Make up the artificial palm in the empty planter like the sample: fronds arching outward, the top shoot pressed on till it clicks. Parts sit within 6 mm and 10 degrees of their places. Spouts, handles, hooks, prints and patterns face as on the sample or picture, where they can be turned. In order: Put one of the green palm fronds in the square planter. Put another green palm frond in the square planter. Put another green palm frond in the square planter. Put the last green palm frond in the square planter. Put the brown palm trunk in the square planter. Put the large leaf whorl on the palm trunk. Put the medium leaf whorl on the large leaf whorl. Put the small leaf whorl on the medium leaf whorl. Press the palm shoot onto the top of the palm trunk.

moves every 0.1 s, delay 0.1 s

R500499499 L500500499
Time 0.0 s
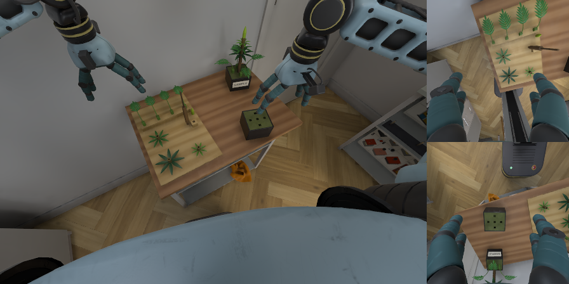C561 R546586331500600500402500479112t519434631i519566631m481566631r481434631e611543291 L434579337500600500598500521112t519566631i519434631m481434631r481566631e392534273 E488561

B501497499
B502490496
L501499499 B505480493
R503501500 B507469489
B510459485
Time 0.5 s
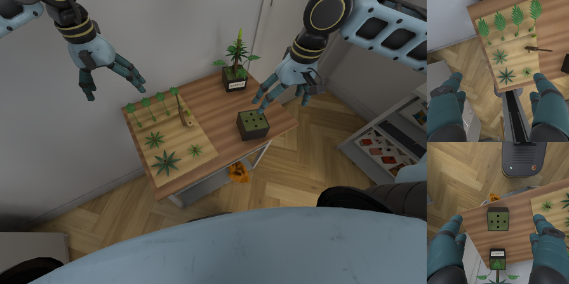C561 R547586331501600500402501479112t519434631i519566631m481566631r481434631e612543292 L435579338501600500598499521112t519566631i519434631m481434631r481566631e394534274 E488561

B511451482
B513445479
B514439478
B514435476
B514434476
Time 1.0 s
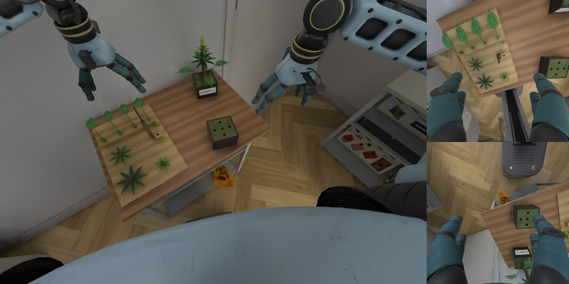C561 R547586331500600500402500479112t519434631i519566631m481566631r481434631e611543291 L434579337500600500598500521112t519566631i519434631m481434631r481566631e393534273 E488561

B515434475
B515435476
B514438477
B512444479
B511450482
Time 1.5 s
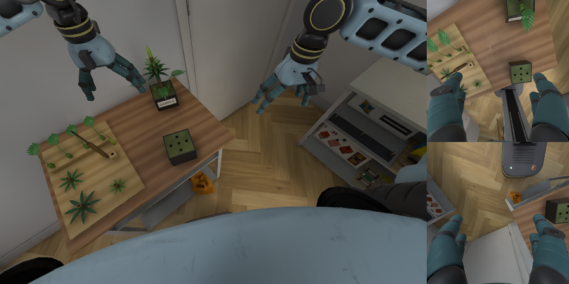C561 R546586331500600500402500479112t519434631i519566631m481566631r481434631e610543290 L434579337500600500598500521112t519566631i519434631m481434631r481566631e392534273 E488561

B510458485
B508467488
B506478491
B503488495
hold
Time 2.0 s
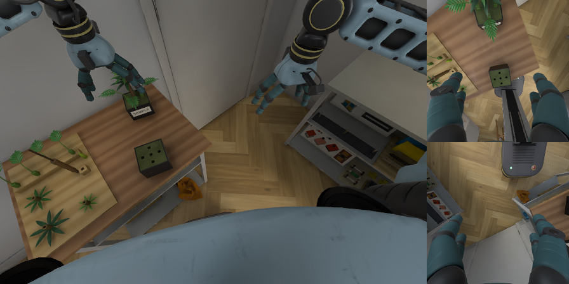C561 R546586330500600500402500479112t519434631i519566631m481566631r481434631e609543291 L433579337500600500598500521112t519566631i519434631m481434631r481566631e391534272 E488561

hold
hold
hold
hold
hold
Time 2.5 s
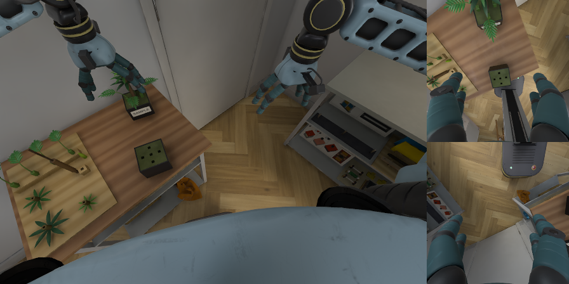C561 R546586331500600500402500479112t519434631i519566631m481566631r481434631e611543291 L434579337500600500598500521112t519566631i519434631m481434631r481566631e393534274 E488561

hold
hold
E502500
E516497
E543492
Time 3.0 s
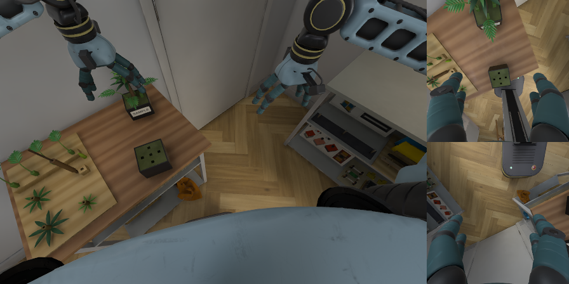C561 R548586330500600500402500481112t519434631i519566631m481566631r481434631e611543290 L435579338500600500598500519112t519566631i519434631m481434631r481566631e393534275 E488561

E578486
E611480
E634475
E645473
E643474
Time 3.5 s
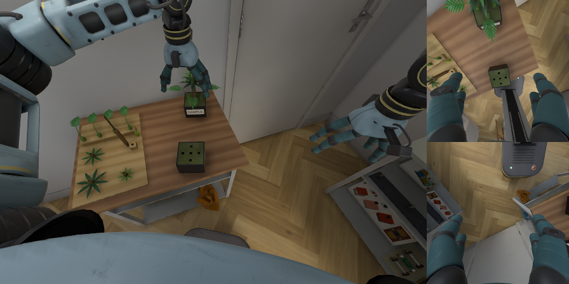C555 R590588289500600500406500534112t519434631i519566631m481566631r481434631e624545222 L498581354500600500594500466112t519566631i519434631m481434631r481566631e429536322 E520555

E627477
E598482
E562489
hold
hold
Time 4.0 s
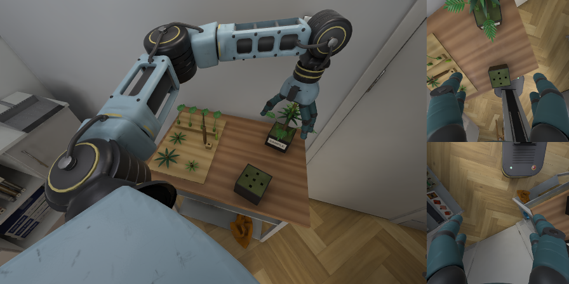C550 R606589238500600500434500575112t519434631i519566631m481566631r481434631e604546162 L556582338500600500567500425112t519566631i519434631m481434631r481566631e480538343 E548550

hold
hold
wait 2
R493501503500494500500 L494496503500494500500t500495500i500505500m500505500r500495500
R485503507500487500500 L487491507500486500500t500488500i500512500m500512500r500488500
R472506515500474500500 L475487514499473501500t500488500i500512500m500512500r500488500
